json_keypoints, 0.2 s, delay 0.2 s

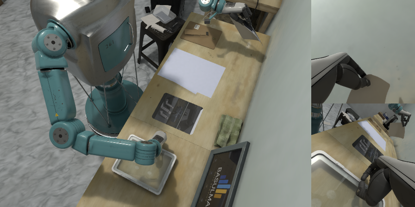R 521 -236 22, 3 -6 -100, -4 100 -6, 0, tips 17 36 106, 19 54 108, 7 45 62. L 575 443 209, 80 12 -59, -58 -9 -81, 0, tips 15 -38 125, 17 -51 125, 6 -45 63. Camera 683 -482 942, -27 40 -88, 83 56 -1
{"right": {"points": [517.2, -228.6, 141.6, 521.4, -245.7, 22.4, 520.6, -225.7, 21.2], "thumb": [17.4, 36.0, 106.4], "index": [18.8, 53.6, 108.4], "middle": [6.6, 45.4, 62.4]}, "left": {"points": [479.5, 428.4, 279.6, 569.6, 442.5, 201.0, 581.2, 444.3, 217.1], "thumb": [14.5, -38.3, 125.3], "index": [16.7, -50.9, 125.5], "middle": [6.2, -44.6, 62.7]}}

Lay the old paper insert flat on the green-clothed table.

{"right": {"points": [516.5, -223.6, 135.6, 521.9, -244.9, 17.2, 521.0, -224.8, 15.3], "thumb": [18.5, 46.0, 99.4], "index": [20.0, 46.0, 103.9], "middle": [6.6, 45.4, 62.3]}, "left": {"points": [485.4, 420.6, 251.7, 571.5, 434.2, 168.5, 583.9, 436.2, 184.1], "thumb": [17.1, -59.2, 117.6], "index": [20.2, -32.1, 117.2], "middle": [6.2, -44.7, 62.7]}}
